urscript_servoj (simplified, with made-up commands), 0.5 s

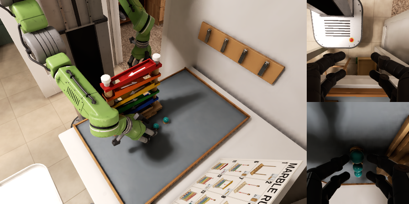R joints -6 -3 19 62 68 -92 -156, 444 0 801, 0 64 -77, -100 0 0, 29, tips 18 -22 147, 18 23 147, -18 23 147, -18 -23 147. L joints -9 -62 30 108 30 -97 -52, 136 186 811, -9 0 -100, 1 100 0, 44, tips 19 30 146, 18 -30 147, -18 -30 146, -18 30 147. Torso joints 825. Base. Camera 752 -263 1446, -48 44 -76, 62 78 6
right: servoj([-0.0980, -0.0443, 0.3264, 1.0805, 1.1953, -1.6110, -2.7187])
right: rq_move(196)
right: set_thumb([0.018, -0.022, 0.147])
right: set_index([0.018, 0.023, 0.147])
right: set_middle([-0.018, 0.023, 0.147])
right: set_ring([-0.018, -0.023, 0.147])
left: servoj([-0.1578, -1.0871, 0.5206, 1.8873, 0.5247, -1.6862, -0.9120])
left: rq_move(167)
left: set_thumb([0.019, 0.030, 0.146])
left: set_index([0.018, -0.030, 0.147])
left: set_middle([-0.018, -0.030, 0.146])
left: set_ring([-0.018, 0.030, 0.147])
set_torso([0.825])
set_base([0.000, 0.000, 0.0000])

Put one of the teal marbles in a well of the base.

right: servoj([-0.0980, -0.0424, 0.3250, 1.0784, 1.1950, -1.6093, -2.7202])
right: rq_move(245)
right: set_thumb([0.018, -0.009, 0.143])
right: set_index([0.018, 0.006, 0.141])
right: set_middle([-0.018, 0.005, 0.142])
right: set_ring([-0.018, -0.006, 0.141])
